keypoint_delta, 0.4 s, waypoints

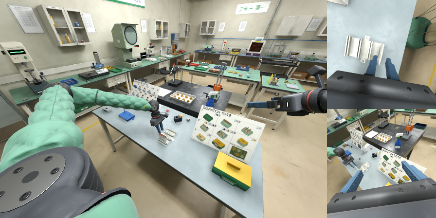R 403 231 375, -19 54 82, 97 -4 25, 110. L -22 618 595, 24 95 -18, -59 0 -81, 24. Base. Camera 757, 0 57 82, 100 0 0

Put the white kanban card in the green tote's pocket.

R500500500501501501501501501 L512544491500500502499500502 B500500500
